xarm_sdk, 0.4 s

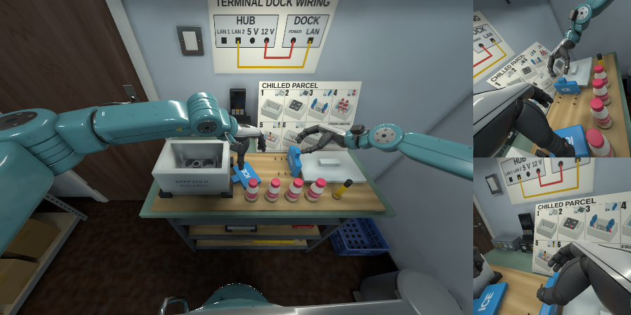R 552 -261 140, 3 75 -66, 100 -5 0, 46, tips 15 17 124, 21 78 125, 4 77 125. L 484 -71 161, -8 -17 -98, -69 72 -7, 88, tips 15 5 124, 21 -98 126, 4 -98 125. Base. Head -3 47. Camera 144 -4 524, 68 -4 -73, -5 -100 0
right.set_servo_cartesian([551.8, -260.6, 139.9, -179.8, -48.8, 87.1])
right.set_gripper_position(405)
right.move_thumb(14.7, 16.6, 123.9)
right.move_index(21.2, 77.6, 124.9)
right.move_middle(4.2, 77.2, 124.9)
left.set_servo_cartesian([483.6, -70.6, 161.4, -176.1, -10.2, -136.9])
left.set_gripper_position(782)
left.move_thumb(14.9, 5.0, 124.5)
left.move_index(21.3, -98.4, 125.8)
left.move_middle(3.9, -98.1, 125.2)
base.move(0.0, 0.0, 0.0)
head.move(-3.0, 47.0)

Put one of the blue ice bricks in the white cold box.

right.set_gripper_position(406)
right.move_thumb(14.8, 16.4, 123.9)
right.move_index(21.1, 77.7, 124.9)
right.move_middle(4.3, 77.3, 124.9)
left.set_servo_cartesian([480.1, -75.5, 113.4, -180.5, 0.4, -149.9])
left.set_gripper_position(779)
left.move_thumb(15.0, 4.1, 124.5)
left.move_index(21.2, -97.5, 125.8)
left.move_middle(4.0, -98.0, 125.1)
base.move(-0.2, 0.1, 0.0)
